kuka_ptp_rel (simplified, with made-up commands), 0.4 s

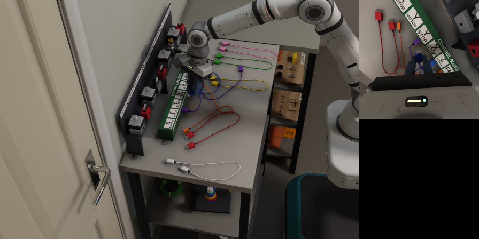R joints 3 28 91 11 55 -61, 650 8 91, 12 15 -98, 79 -61 0, 18. Torso joints 400. Base. Camera 438 1260 1314, 14 -66 -73, -99 -15 -6

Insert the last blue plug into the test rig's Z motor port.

PTP_REL {A1 -1.45, A2 -4.02, A3 2.52, A4 -4.92, A5 -3.23, A6 32.11}
GRIP(0.0)
